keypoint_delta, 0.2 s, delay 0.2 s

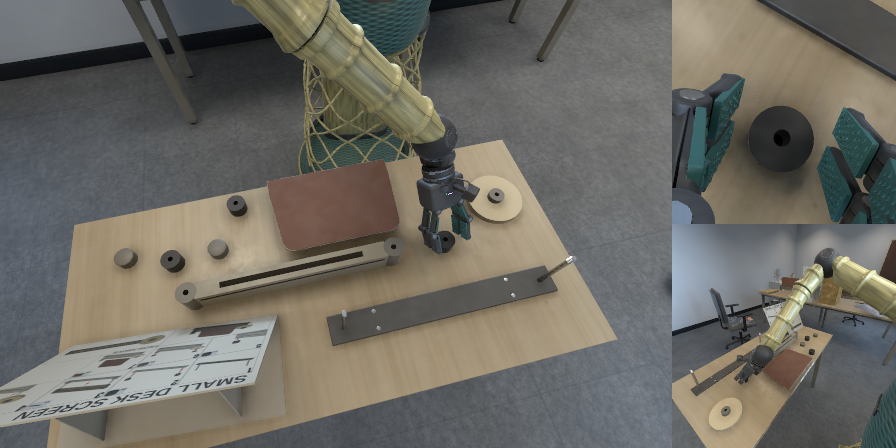R 237 716 338, 25 82 -52, -90 -1 -45, 64. Base. Camera 1507, -1 89 46, 100 1 0

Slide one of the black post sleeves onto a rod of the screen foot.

R501509493474499488528500514 B500500500
